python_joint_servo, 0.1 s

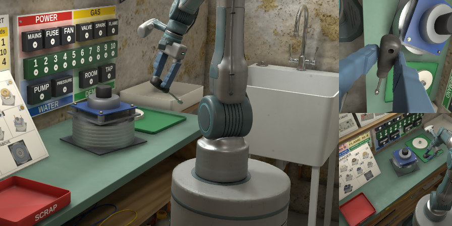R joints 49 -3 123 22 57 46, 342 -241 222, 30 14 -94, 92 -31 25, 32. Torso joints 75. Base. Camera -357 1470 632, 34 -90 -27, -93 -36 4
arm.servo_j([0.859, -0.056, 2.146, 0.392, 0.988, 0.803])
arm.gripper.move(0.032)
torso.move(0.075)
base.move(0.000, 0.000, 0.000)

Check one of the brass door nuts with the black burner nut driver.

arm.servo_j([0.923, -0.139, 2.153, 0.556, 1.134, 0.758])
arm.gripper.move(0.000)
